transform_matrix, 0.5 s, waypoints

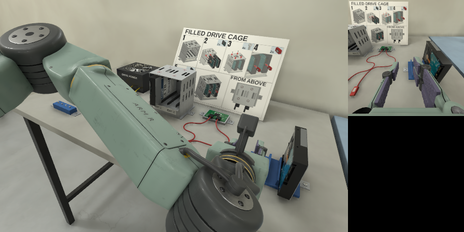R 624 -496 111, 91 -23 -34, -24 -97 0, 35. Base. Camera 282 -429 368, 83 21 -51, 27 -96 4
matrix: 0.333 -0.243 0.911 0.624 -0.081 -0.970 -0.229 -0.496 0.940 0.002 -0.342 0.111; gripper: 0.035
base: 0.000 0.000 0.000

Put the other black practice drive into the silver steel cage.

matrix: 0.334 -0.249 0.909 0.574 -0.086 -0.969 -0.233 -0.589 0.939 0.000 -0.344 0.094
